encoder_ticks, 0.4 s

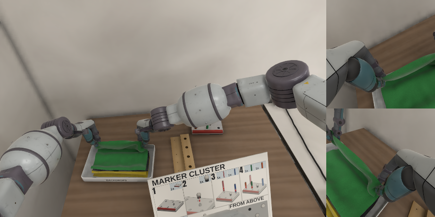R joints 94 7 -111 77 48 -46 88, 749 214 89, -9 19 -98, 98 17 -5, 0, tips 22 51 151, 31 69 154, 6 67 153. L joints 74 57 -74 72 94 -38 -7, 801 427 111, -5 -19 -98, -96 27 0, 0, tips 19 -49 153, 29 -63 155, 6 -60 154. Torso joints 531. Base. Camera 28 240 931, 73 -14 -66, -24 -97 -6
3122,2133,784,2921,2595,1527,3049,0,22,51,151,31,69,154,6,67,153,2888,2693,1201,2864,3113,1613,1970,0,19,-49,153,29,-63,155,6,-60,154,531,0,0,2048

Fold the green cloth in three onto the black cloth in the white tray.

3124,2132,776,2939,2578,1520,3076,0,24,69,145,30,56,149,6,63,151,2876,2713,1202,2890,3109,1624,1977,0,24,-74,144,29,-44,147,7,-52,150,530,0,0,2048
